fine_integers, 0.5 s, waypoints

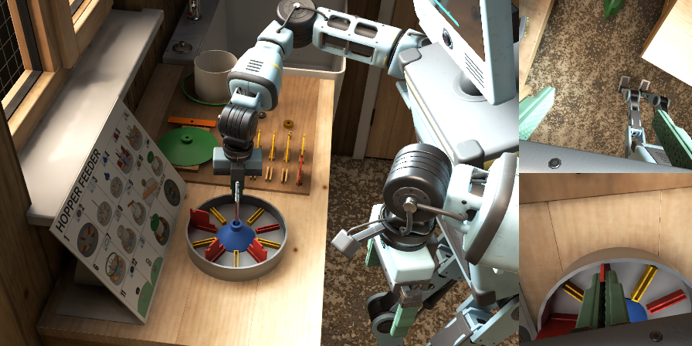R 496 -185 71, 0 0 -100, -99 13 0, 3. L 359 376 398, 0 0 -100, 0 -100 0, 110. Base. Camera 633 862 1082, -13 -73 -67, -99 15 4
49638,-18501,7085,-20717,23589,-53,332,35856,37560,39781,31409,21,47,11000,0,0,0

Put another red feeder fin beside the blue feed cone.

49638,-18497,6782,-20712,23591,-51,32,35861,37559,39780,31410,20,46,11000,-3,-2,0
